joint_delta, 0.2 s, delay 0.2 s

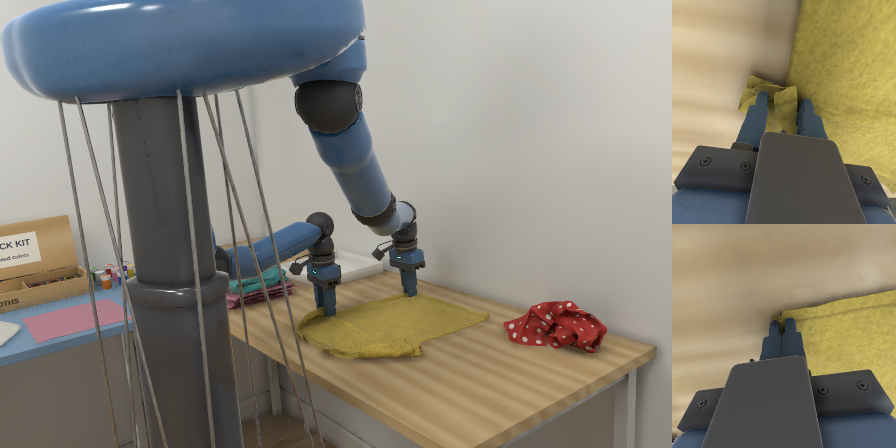R joints -10 43 38 -3 -78 38, 671 -124 815, 7 -3 -100, -47 -88 0, 5. L joints -25 12 90 0 -102 -8, 468 37 819, 0 0 -100, -54 -84 0, 36. Torso joints 696. Base. Camera -900 -717 1368, 87 45 -20, 44 -89 -7

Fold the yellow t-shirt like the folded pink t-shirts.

R501501490499507500502 L508502498500501493493 B500500500
